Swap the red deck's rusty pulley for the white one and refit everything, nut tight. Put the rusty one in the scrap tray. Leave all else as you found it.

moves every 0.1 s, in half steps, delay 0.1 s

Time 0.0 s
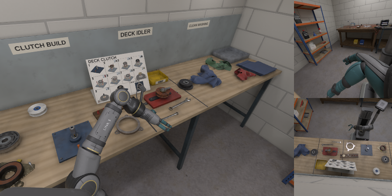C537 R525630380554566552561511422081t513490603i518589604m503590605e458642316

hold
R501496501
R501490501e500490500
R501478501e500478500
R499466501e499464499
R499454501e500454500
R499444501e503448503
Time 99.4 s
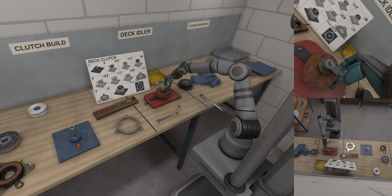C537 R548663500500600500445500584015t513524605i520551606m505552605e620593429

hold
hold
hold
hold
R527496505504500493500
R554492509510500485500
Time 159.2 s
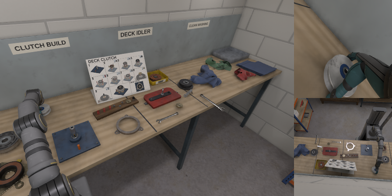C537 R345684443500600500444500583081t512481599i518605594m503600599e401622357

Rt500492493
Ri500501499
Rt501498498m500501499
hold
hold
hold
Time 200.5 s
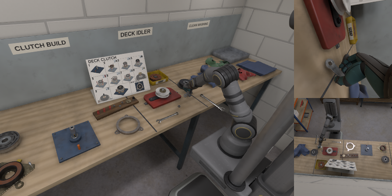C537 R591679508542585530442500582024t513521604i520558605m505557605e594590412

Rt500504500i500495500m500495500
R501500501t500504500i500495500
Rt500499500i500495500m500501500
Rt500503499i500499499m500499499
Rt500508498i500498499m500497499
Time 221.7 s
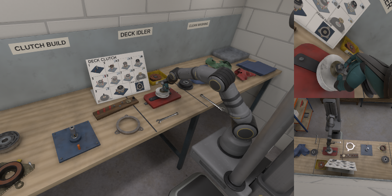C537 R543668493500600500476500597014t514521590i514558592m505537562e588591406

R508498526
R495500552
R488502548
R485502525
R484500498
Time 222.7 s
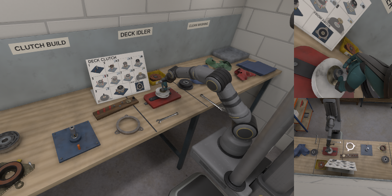C537 R540668497500600500476500597015t511520591i514558592m505537562e586594409

R470500509t505502499
R477500508
R495500480
R508498451t500502499
R515498452t499500500
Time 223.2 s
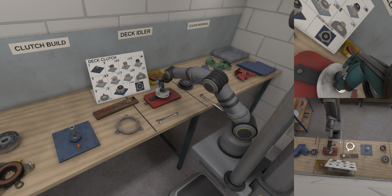C537 R536668496500600500476500597014t516521590i514558592m505537562e584596409

R517500475
R518500502
R521500516t499500500
R522500517
R528500515
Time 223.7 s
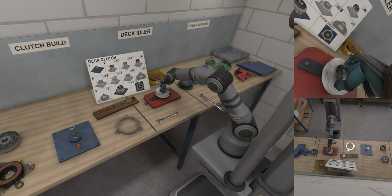C537 R538668492500600500476500597014t515521590i514557591m505537562e586592405

R530500505
R528500498
R524498493
R518500499
R507500527
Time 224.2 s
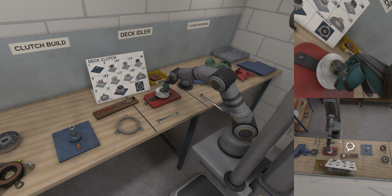C537 R544668493500600500476500597014t514521590i514558592m505537562e589590406

R495500552
R488500548
R485500525
R484498498
R483498488
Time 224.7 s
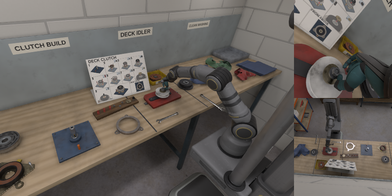C537 R543668499500600500476500597014t514521590i514558592m505537562e587593410

R480500486
R475500488
R472500494
R469500502t505500500
R469500508
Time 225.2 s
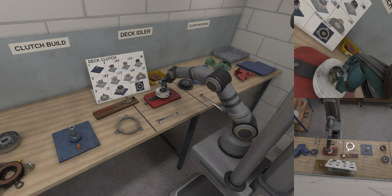C537 R539668497500600500476500597015t510520591i514558592m505537562e586594409

R473500512t506502499
R486500508
Rt501502499
Rt498501500
Rt498500500
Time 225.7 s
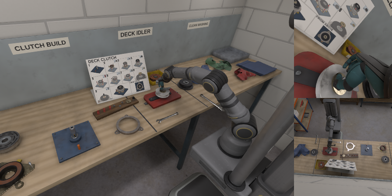C537 R535668498500600500476500597014t517521590i514558592m505537562e584596410

R501500501
hold
R506500486t499500500
R512500458
R516500448
R518500464
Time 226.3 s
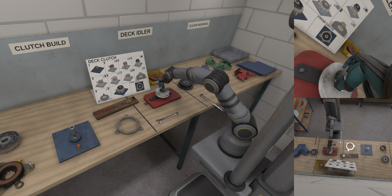C537 R536668496500600500476500597014t514521590i514558592m505537562e584595409

R517498492
R518498510
R521500516
R525500515
R528500509
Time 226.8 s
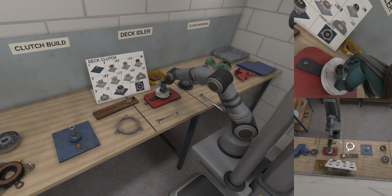C537 R539668493500600500476500597014t514521590i514558592m505537562e586592406

R530500502
R527500496
R526500495
R514498512
R499498542
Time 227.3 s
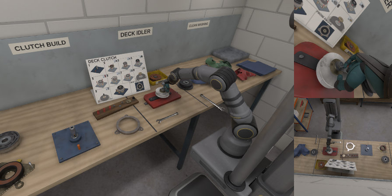C537 R544668493500600500476500597014t514521590i514558592m505537562e589590406

R489500552
R487500538
R486500511
R483498491
R480500486
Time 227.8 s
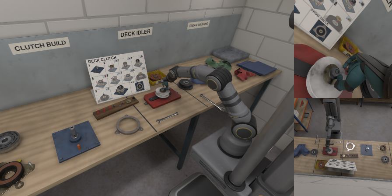C537 R543668499500600500476500597014t514521590i514558592m505537562e587593411

R478500485
R473500492t502500500
R470500498t504500500
R469500505t505500500
R470500509t506502499
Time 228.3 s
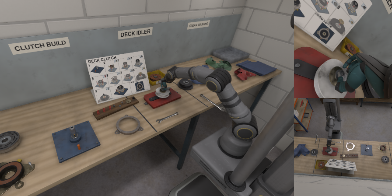C537 R539668497500600500476500597015t510519591i514558592m505537562e586594409

R485500495t504503498
R502500462
R512498449t499501500
R518500464t498500500
R517500492
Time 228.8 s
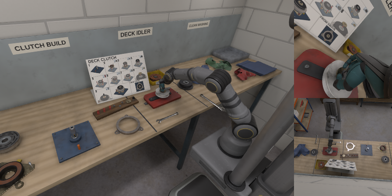C537 R537668492500600500476500597013t516521590i514558592m505537562e585594407

R518500510
R521500516
R525500515
R530500510
R530500502
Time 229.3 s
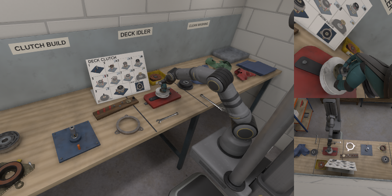C537 R539668493500600500476500597014t515521590i514558592m505537562e587592406

R527498496
R526498495
R514498512
R501500541
R491500554
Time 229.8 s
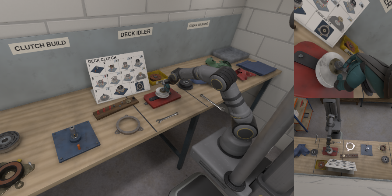C537 R545668494500600500476500597014t515521590i514558592m505537562e589590406

R485500539
R484500512
R483500491
R482500484
R478500485
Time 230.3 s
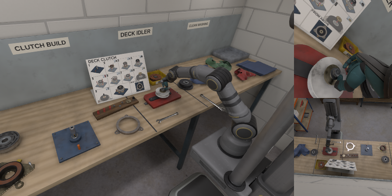C537 R542668499500600500477500597014t513521590i514558592m505537562e587593411

R472498491
R470498498e480516497
R469500505t505500500
R470500509
R483500497t504503499
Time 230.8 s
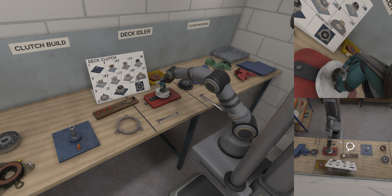C537 R538668497500600500476500597016t513519592i514558592m505537562e585595409

R501500463t501502499
R512498449t500501499
R516500462t498500500
R519500490
R518500510
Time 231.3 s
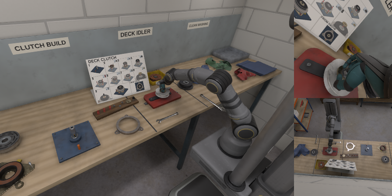C537 R537668491500600500476500597014t515521590i514558592m505537562e585593405

R521500516
R525500515
R530500510
R530500502
R527498496
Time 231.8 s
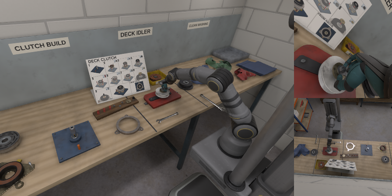C537 R541668493500600500476500597014t514521591i514559592m505537562e587592406

R524498493
R518498496
hold
hold
hold
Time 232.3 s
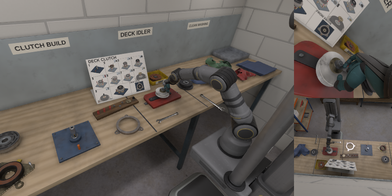C537 R545668493500600500476500597014t514521591i514558592m505537562e589590405

hold
R495500530
R488502554
R484502552
R483502525
R484498498
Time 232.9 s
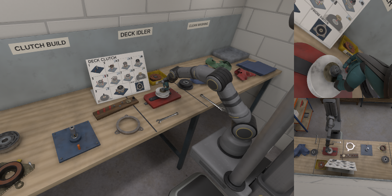C537 R543669499500600500477501597014t514521591i514558592m505537562e587593410

R483498486
R480498486
R475500488
R470500495
R469500502t504500499
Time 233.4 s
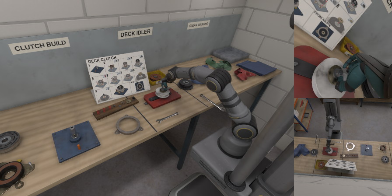C537 R541668497500600500477500597014t511520591i514558592m505537562e586594409

R470500509t505501499
R477500508t504503498
R495500480
R508498451
R516498454t499500500
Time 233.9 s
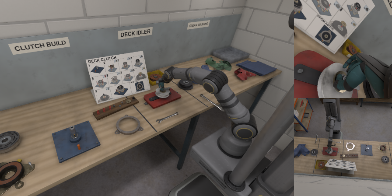C537 R536669496500600500476500597013t516521590i514558592m505537562e584596409

R519500476
R520500503t498499501
R520500514
R522500515
R527500513
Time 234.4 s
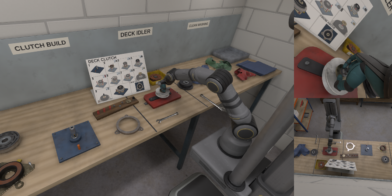C537 R539669492500600500476500597014t514521591i514558592m505537562e586593405

R530500505
R530500499
R526500495
R521500499
R508500526
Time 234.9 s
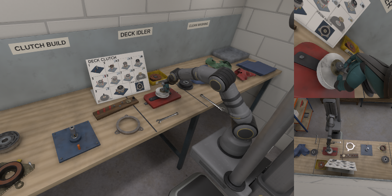C537 R544669493500600500476500597014t514521591i514558592m505537562e588591406

R495500552
R486500549
R484500527
R484498498
R483498486
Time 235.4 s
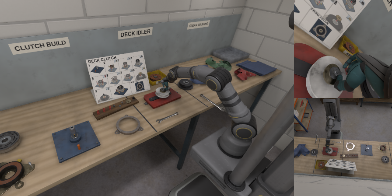C537 R543669499500600500476500597014t514521591i514558592m505537562e587594410

R480500486
R476500490
R472500497t503500500
R469500502t504501499
R470500507t506502499
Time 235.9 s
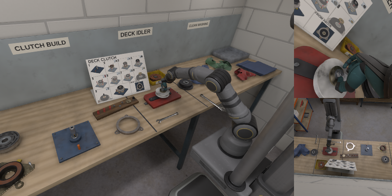C537 R539669497500600500476500597016t510519592i514558592m505537562e586594409

R473500512t505503498
R486502508t502503498
hold
Rt499500500
Rt498500501
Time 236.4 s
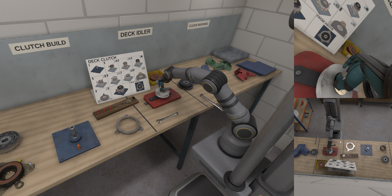C537 R535669498500600500476500597013t516522590i514558592m505537562e583597410

R501498501
hold
R506498486
R511500459
R514500448
R511500459
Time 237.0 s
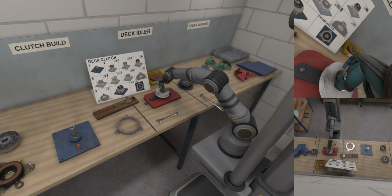C537 R536669495500600500476500597013t514521591i514558592m505537562e584596408

hold
hold
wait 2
R506498503
R510498507
R513498510
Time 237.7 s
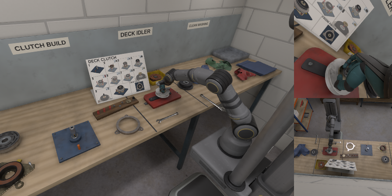C537 R537669491500600500476500597013t514521591i514558592m505537562e585593405

R514500512
R517500512
R520500512
R503498500500500500500
R500500500
